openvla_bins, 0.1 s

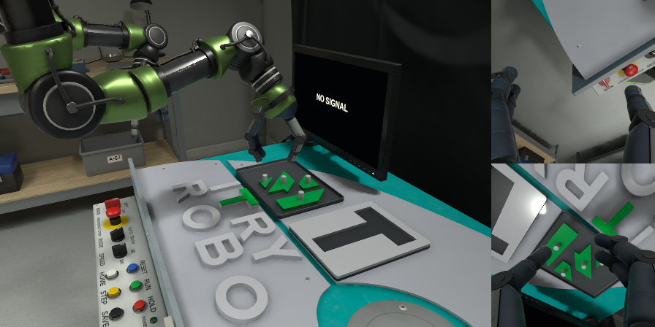R 64 -19 784, 4 91 42, -92 -13 38, 52, tips 0 -35 146, 12 34 147, -12 34 147. L -277 -114 1049, 4 91 42, -32 41 -85, 126, tips 0 75 145, 12 -74 147, -12 -74 147. Camera 459, -5 -91 -42

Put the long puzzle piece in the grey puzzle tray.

done
